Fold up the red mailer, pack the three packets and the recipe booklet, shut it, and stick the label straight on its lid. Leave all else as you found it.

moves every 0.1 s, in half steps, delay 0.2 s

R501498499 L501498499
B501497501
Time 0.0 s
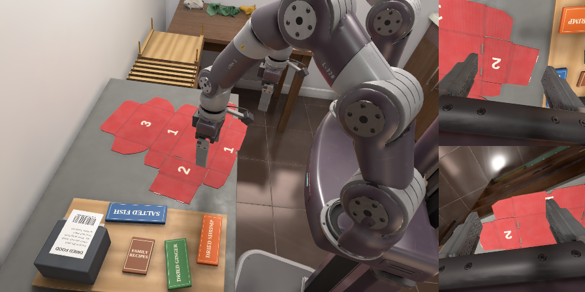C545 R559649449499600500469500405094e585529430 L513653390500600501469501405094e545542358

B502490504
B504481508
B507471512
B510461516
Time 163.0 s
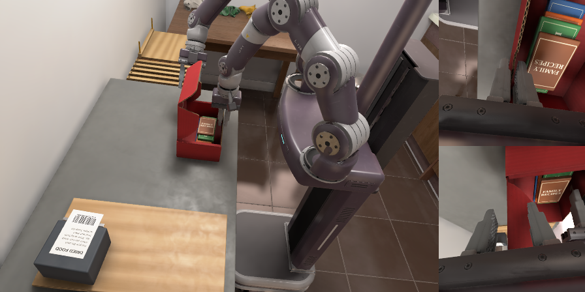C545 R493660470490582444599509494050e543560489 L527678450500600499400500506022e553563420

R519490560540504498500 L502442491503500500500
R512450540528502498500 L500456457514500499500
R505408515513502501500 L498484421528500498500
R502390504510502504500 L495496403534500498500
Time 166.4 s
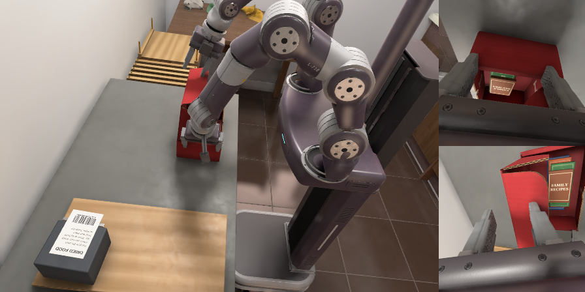C545 R499633456466594502594534494050e574540467 L509674416502591541400499506094e542561386

R525552498499500492500
R528552498501500490500
R528554498501500490500
R528554498499500492500
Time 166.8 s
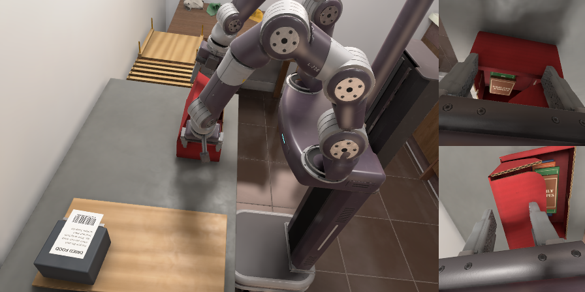C545 R505644456471596502596529493050e570541466 L509674416502591541400499506094e542561386

R527552500498500493500
R527554500500500494505
R518552500
R510544501500500497497
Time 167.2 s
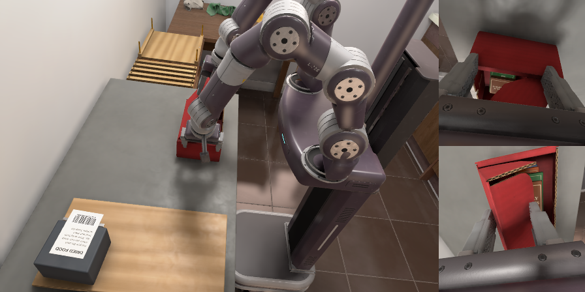C545 R512655455478597501597522493050e565544464 L509674416502591541400499506094e542561386

R504528501
hold
hold
hold
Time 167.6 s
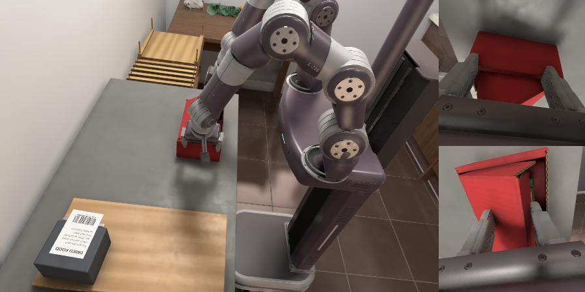C545 R515663455479598501597521493053e560547463 L509674416502591541400499506094e542561386

hold
hold
R501520501
R506534500500500497511
R513534501499500489500
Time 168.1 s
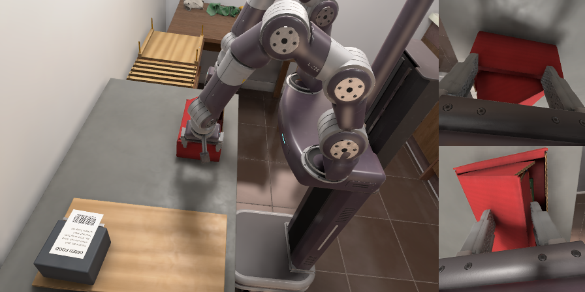C545 R515664455479598501597521493053e560547463 L509674416502591541400499506094e542561386

R518528500499500480516
R518522500499500477500
R517518499499500477509
R513514501499500480500
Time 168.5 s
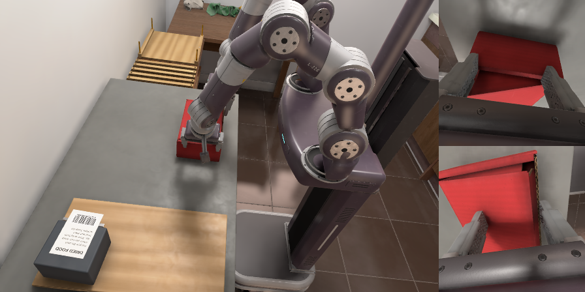C545 R518670455487599501599513493077e555549462 L509674416502591541400499506094e542561386

R506512500500500484500
R503512500501500490500
R503514500
hold
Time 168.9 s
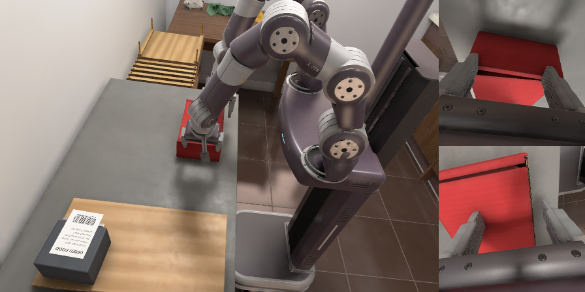C545 R520672455498600501600502493086e551552462 L509674416502591541400499506094e542561386

hold
hold
R501484501 L501494499
R502464504 L499476492
